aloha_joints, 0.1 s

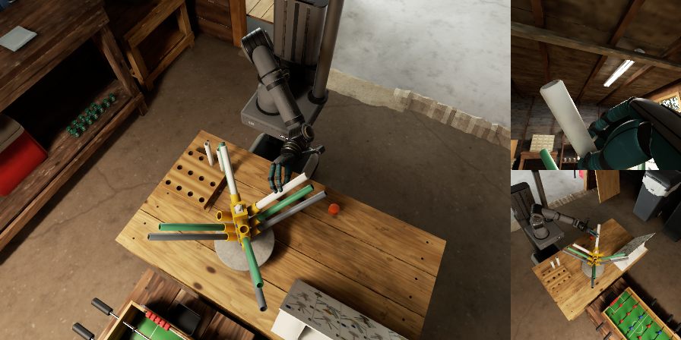R joints 12 25 61 113 37 -71 -10, 543 277 1110, 85 42 -31, 50 -49 71, 15, tips 8 24 106, 20 51 105, 3 52 107. Torso joints 477. Base. Camera 921 433 1918, -42 -27 -87, -49 87 -3
[0.209, 0.430, 1.065, 1.980, 0.651, -1.243, -0.169, 0.18, 0.008, 0.024, 0.106, 0.020, 0.051, 0.105, 0.003, 0.052, 0.107, 0.477, 0.000, 0.000, 0.000]

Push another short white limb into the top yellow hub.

[0.213, 0.431, 1.063, 1.982, 0.646, -1.242, -0.165, 0.00, 0.013, 0.049, 0.099, 0.018, 0.037, 0.100, 0.004, 0.043, 0.103, 0.477, 0.000, 0.000, 0.000]
